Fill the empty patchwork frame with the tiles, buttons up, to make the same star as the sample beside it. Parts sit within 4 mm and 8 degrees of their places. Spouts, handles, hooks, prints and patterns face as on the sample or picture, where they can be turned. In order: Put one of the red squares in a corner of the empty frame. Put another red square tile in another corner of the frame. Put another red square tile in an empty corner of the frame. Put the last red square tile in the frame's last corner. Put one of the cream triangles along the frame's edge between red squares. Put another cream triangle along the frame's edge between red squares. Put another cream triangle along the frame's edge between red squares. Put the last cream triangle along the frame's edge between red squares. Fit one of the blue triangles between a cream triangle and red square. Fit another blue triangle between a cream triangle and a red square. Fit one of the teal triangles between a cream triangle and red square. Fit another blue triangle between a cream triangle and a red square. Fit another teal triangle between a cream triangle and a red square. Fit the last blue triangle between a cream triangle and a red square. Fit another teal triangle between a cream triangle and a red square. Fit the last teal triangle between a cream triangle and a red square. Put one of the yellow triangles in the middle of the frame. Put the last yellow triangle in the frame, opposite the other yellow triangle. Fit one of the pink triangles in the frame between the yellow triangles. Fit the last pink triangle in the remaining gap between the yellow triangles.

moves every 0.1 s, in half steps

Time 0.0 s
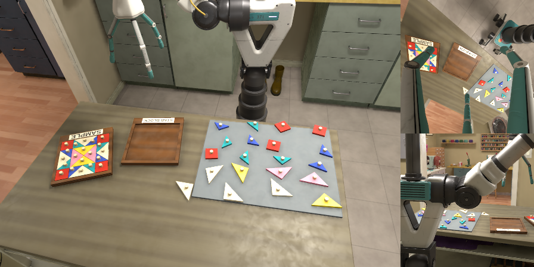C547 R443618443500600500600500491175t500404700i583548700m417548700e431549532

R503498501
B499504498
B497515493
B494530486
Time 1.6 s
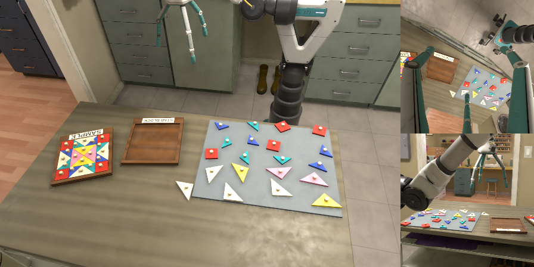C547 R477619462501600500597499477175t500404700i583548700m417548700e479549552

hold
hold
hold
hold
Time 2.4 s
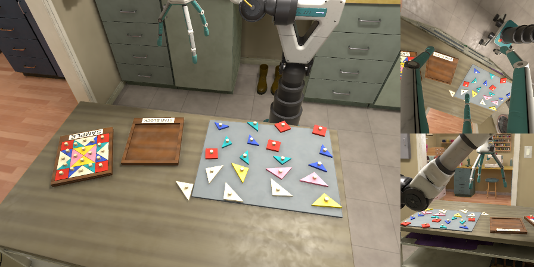C547 R479618462500600500597500477175t500404700i583548700m417548700e480549551

R497500503497500499500
R490502508497498497500
R480506511494496496500
R469512514493494492500
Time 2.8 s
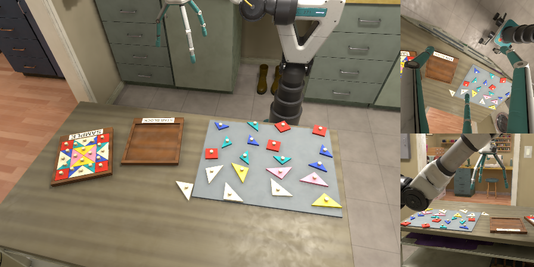C547 R476619462502600498597498478175t500404700i583548700m417548700e478551553

R461520515491492490500
R456528514487488487500
R454536513487486485500
R453546511484482484500e443600531
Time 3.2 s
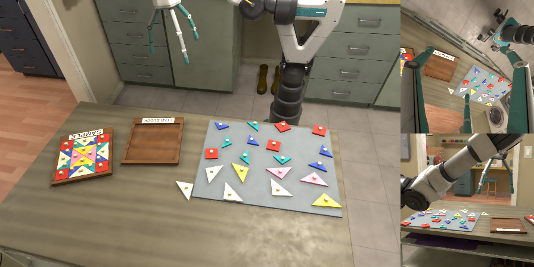C547 R469624464510599492598489485175t500404700i583548700m417548700e472561558

R454558507484478484500e439614524
R459568497484472482500e435628513
R468578485484468482500e438628497
R480586471482462485500e439632482
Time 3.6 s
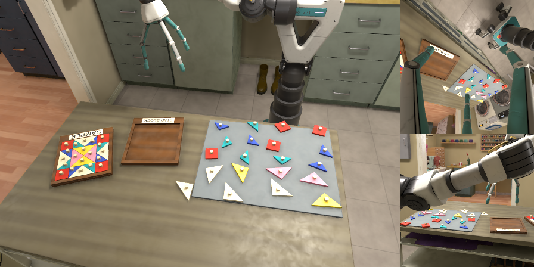C547 R463635463522596484598478501175t500404700i583548700m417548700e462579561

R492592456482458485500e441632462
R506594441483452487500e444630445
R520592426484446490500e448626425
R534588413483442493500e454614406
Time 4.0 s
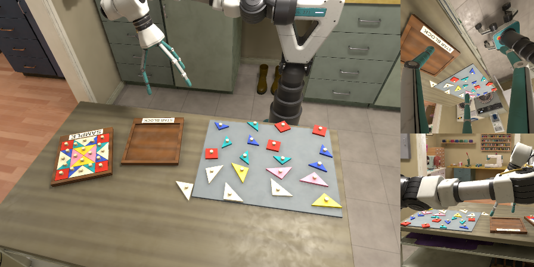C547 R464650454534593483591472529175t500404700i583548700m417548700e453601554

R550580401482438497500
R562570393484434501500
R569558389485432507500
R575546389485430511500e487542359
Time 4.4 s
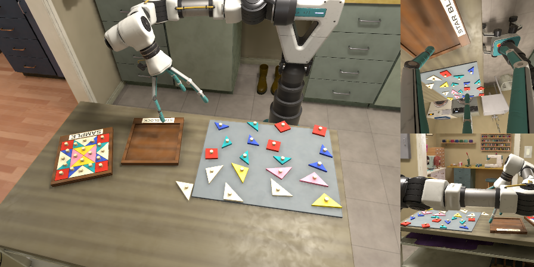C547 R473662437539591489574476563175t500404700i583548700m417548700e447616534

R579532390486430515500e497514358
R580518391485430520500e505490362
R580510391487428525500e512476357
R571500401489434529500e519466367
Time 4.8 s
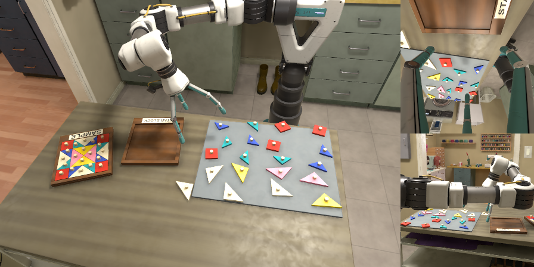C547 R485666420533594496547487587175t500404700i583548700m417548700e447618511

R563490416491438530500e524460382
R554482427491444530500e528452398
R546480434493450530500e531450408
R536478444495456529500e531446422
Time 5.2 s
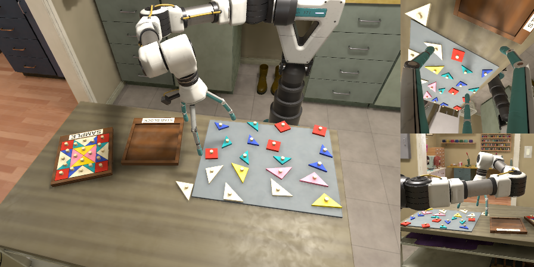C547 R492665408517599500519497598175t500404700i583548700m417548700e452611492

R531474452496462527500e531452433
R523476461497468524500e528458444
R517478469496474520500e523462461
R513482475497482516500e519470468
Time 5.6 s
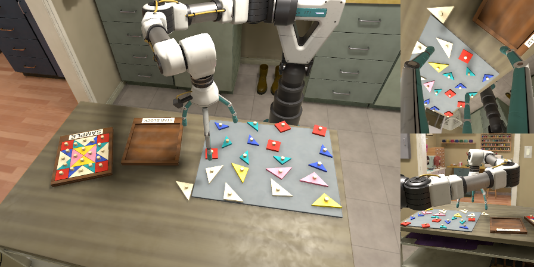C547 R494661401504600501501499600175t500404700i583548700m417548700e457603482

R510484484497488511500e513480481
Re507488489
R503494497499496504500
hold
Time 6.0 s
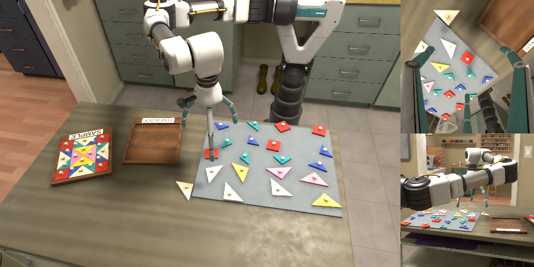C547 R495660399500600500497500600175t500404700i583548700m417548700e459600480

hold
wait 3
R505496503
R508494504
hold
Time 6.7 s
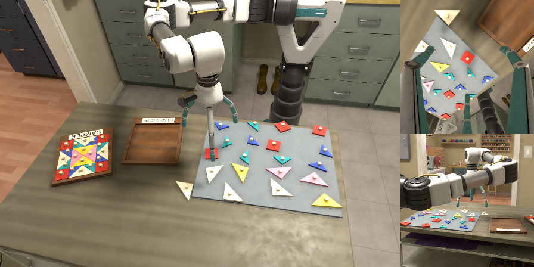C547 R495660399500600500497500600175t500404700i583548700m417548700e459599479

hold
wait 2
R503504501t500504500i496498500m504498500
R503512501t500510500i491495500m509495500
R503520501t500512500i490494500m510494500
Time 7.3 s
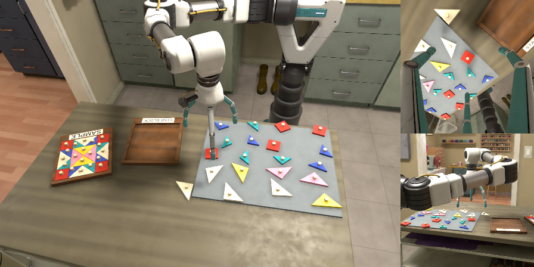C547 R495661400500600500497500600167t500410700i578545700m422545700e459600479

R503526501t500511500i491495500m509495500
R503530501t500511500i491495500m509495500
R503532503t500511500i491495500m509495500
R503534501t500511500i491495500m509495500
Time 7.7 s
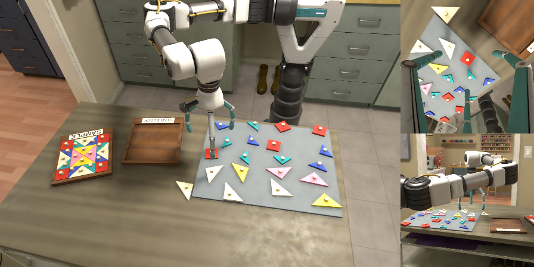C547 R495665399500600500497500600137t500426700i565538700m435538700e458602480

R503534501t500511500i491494500m509494500
R503534501t500511500i490494500m509494500
R503532501t500511500i490494500m510494500
R503530501t500511500i490495500m510495500
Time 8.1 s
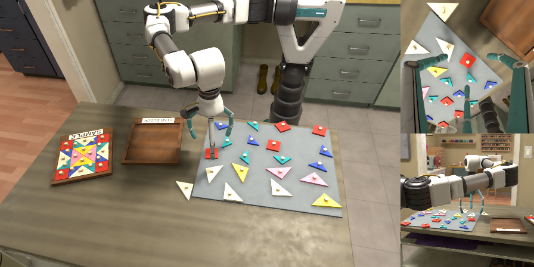C547 R495671399500600500497500600107t500441700i552530700m447530700e458604480

R503528503t500511500i490495500m510495500
R503522503t500512500i490494500m510494500
R503514501t500512500i490494500m510494500
Rt500512500i490494500m510494500
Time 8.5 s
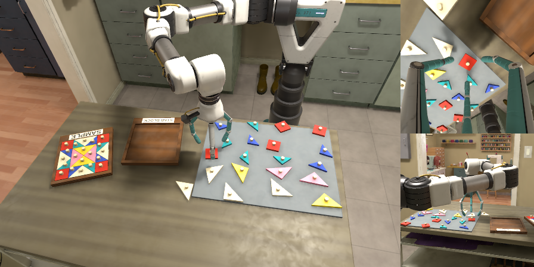C547 R495676400500600500497500600077t500457700i539523700m460523700e457606480

Rt500512500i489494500m511494500
Rt500512500i489494500m511494500
Rt500506500i489494500m511494500
Rt500505500i495497500m505497500
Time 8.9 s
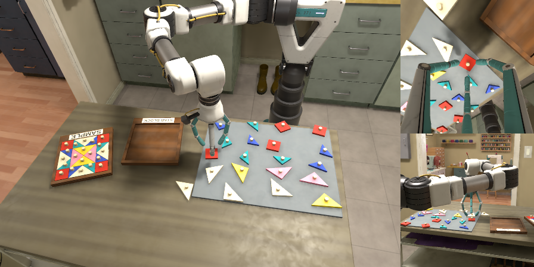C547 R495676399500600500497500600046t500472700i525515700m474515700e457606480

Rt500502499i499499499m501499499
Rt500510498i490494497m510494497
Rt500501500i498499500m502499500
Rt500507499i491495498m509495498
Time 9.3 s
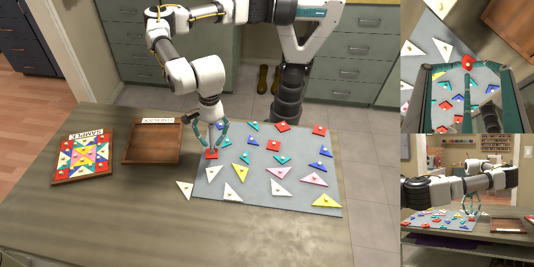C547 R495676399500600500497500600030t500478699i518510698m482511698e457606480

Rt500496501i504502501m496502501
hold
hold
R501506504t500501500i500500501m500500501
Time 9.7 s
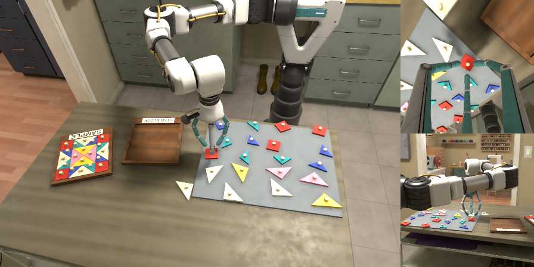C547 R495676399500600500497500600037t500475700i521512699m478512699e457606480

R499514504t500512497i486492496m514492496
R499524504t500502500i499499500m501499500
R499528503t500499501i500500501m500500501
R501524502t500513496i485491495m515491495
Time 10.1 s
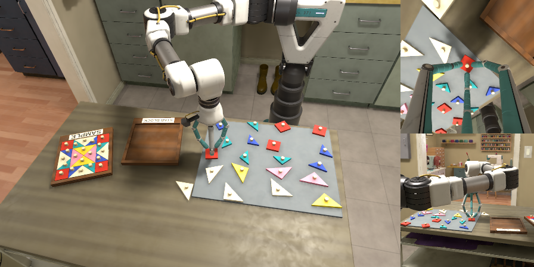C547 R495679400500600500497500600028t500479699i517510699m482510699e457607480

R503518501t500501501i500500501m501500501
R503510501t500497502i505503502
Ri511506504m490506504
Ri503502501m497502501
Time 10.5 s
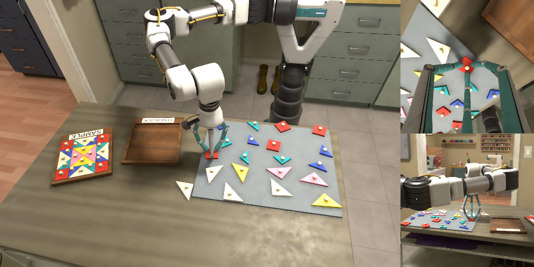C547 R495682400500600500497500600025t500481700i517509700m484509700e457608480

hold
hold
R503498501t500506500i495497500m505497500
R503500501
Rt500506500i495497500m505497500
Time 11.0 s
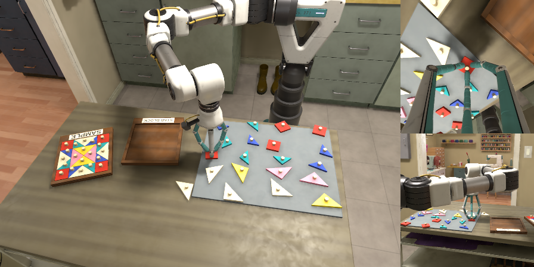C547 R495682400500600500497500600015t500487700i513507700m488507700e457608480

Rt500504500i495497500m505497500
Rt500505498i494497498m506496498
Rt500509497i490494496m511494496
Rt500509497i490494496
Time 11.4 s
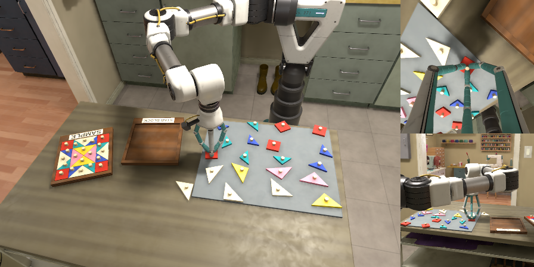C547 R495682400500600500497500600007t500491699i509505699m492505699e457609480

Rt500508497m509495496
hold
Ri491494496
R503490503
R503480501
R499466503
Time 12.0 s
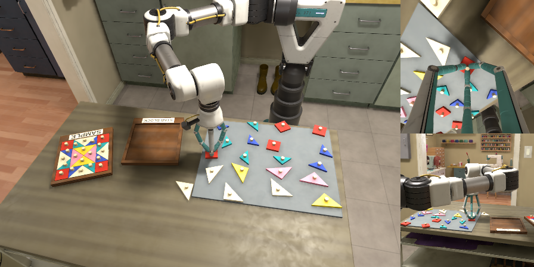C547 R495682400500600500497500600007t500491699i509505699m492505699e457608480

R494456502
R477456501500502500500
R454460500
R424468500
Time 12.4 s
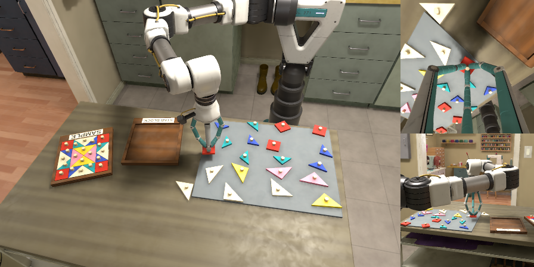C547 R491675400500600500497500600007t500491699i509505699m492505699e457606481

R395476501500502500500e487496530
R379486502e487498530
R374498501500502500500e488502527
R387506502
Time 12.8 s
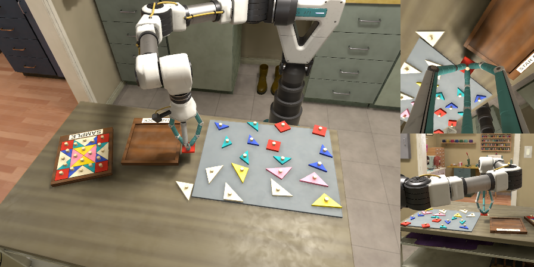C547 R473673400500600500498500600007t500491699i509505699m492505699e454606486

R406512502499502503500
R431512502499502503500
R456508502
R475504502
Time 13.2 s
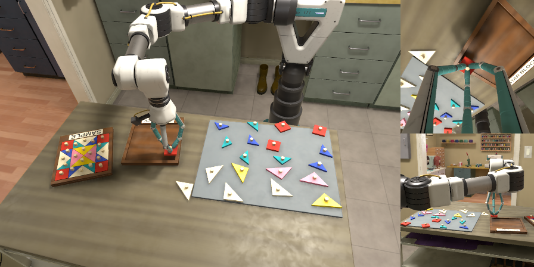C547 R460675400500600500499500600007t500491699i509505699m492505699e453607489

hold
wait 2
R503498501
hold
hold
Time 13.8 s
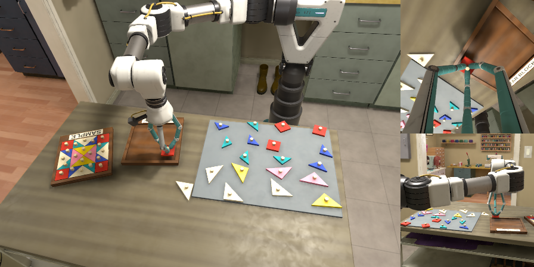C547 R458676400500600500499500600007t500491699i509505699m492505699e453607489

hold
R503506501500502500500
R504516499
R504522499t500506498
R504522499
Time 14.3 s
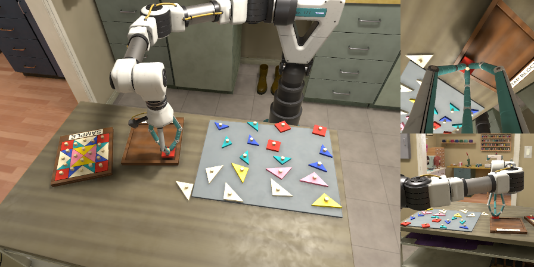C547 R458678399500600500500500600007t500491699i509505699m492505699e453608489

R504518499
R504512501
R504508501
R504506501
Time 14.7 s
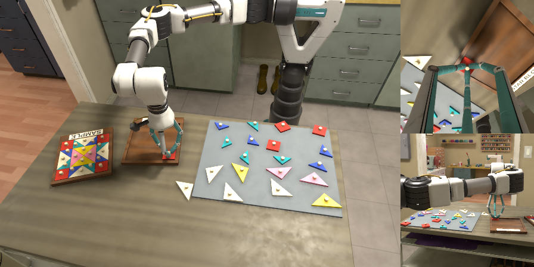C547 R459681399500600500500500600007t500490699i509505699m492505699e453609488

hold
R504500501
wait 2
Rt500503499i495497498m504498498
Rt500499500i499500500m500500501
Ri501500500m499500500
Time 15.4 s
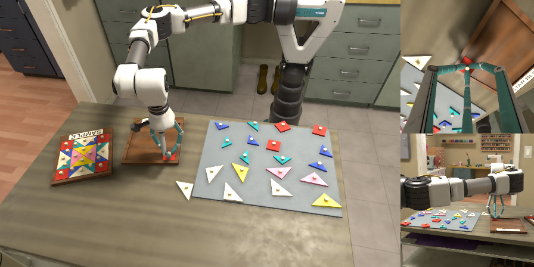C547 R459682399500600500500500600009t500489699i510506699m491505699e453609488

Rt500499500i501501500m499501500
Rt500498500i502501500m498501500
Rt500497500i502501500m497501500
Ri503501500m497501500
Rm497502500
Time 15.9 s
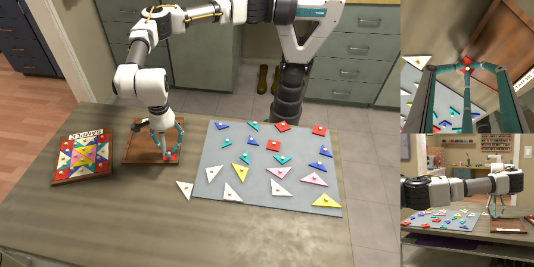C547 R459682399500600500500500600015t500486699i512507699m488507699e453609488

R503492501t500495500i506503500m494504500
R503480501t500489500i512507500m490506500
R504466501i509505500
R511458503i504502500
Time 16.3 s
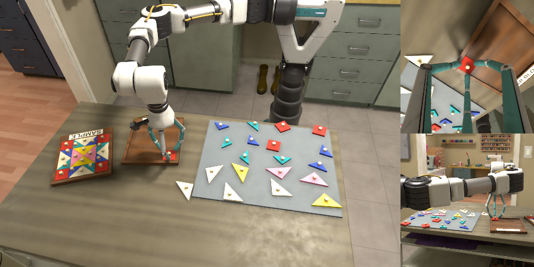C547 R459679399500600500500500600037t500476699i523513699m479513699e454609488

R525456505
R546462506500498500500
R574468507
R600478509500496500500
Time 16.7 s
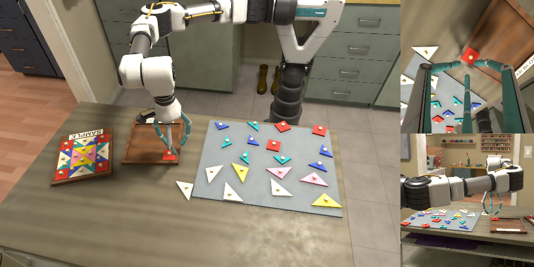C547 R466673399500600500499500600038t500475699i523513699m478513699e454607488

R619484511e508490480
R632490511500496500500e511492475
R639494513e513494470
R641498512e517496463
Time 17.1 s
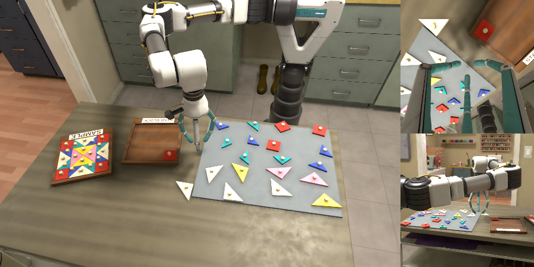C547 R487672401499600500498500600038t500475699i523513699m478513699e455605484

R644498514501496497500e522494457
R644498514
R644498514500496500500
R642498514500496500500
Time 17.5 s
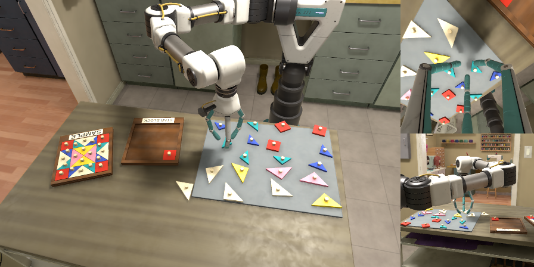C547 R510672403500600500496500600038t500475699i523513699m478513699e459604477

R642498514
R642498514
R637502514499496498500e548490436
R628512512
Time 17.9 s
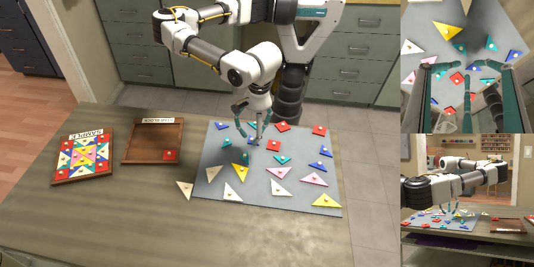C547 R532673404500600500494500600038t500475699i523513699m478513699e467603466

R611522510
R591528508500496500500
R568526507
R546522506
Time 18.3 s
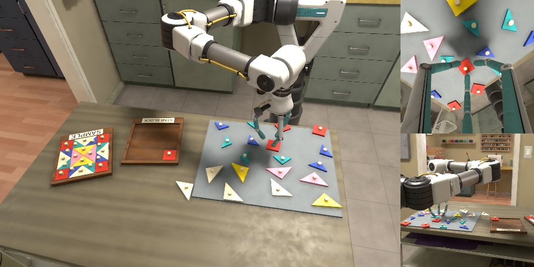C547 R546677405499600500492500600038t500475699i523513699m478513699e474603457

R527516506
hold
hold
hold
hold
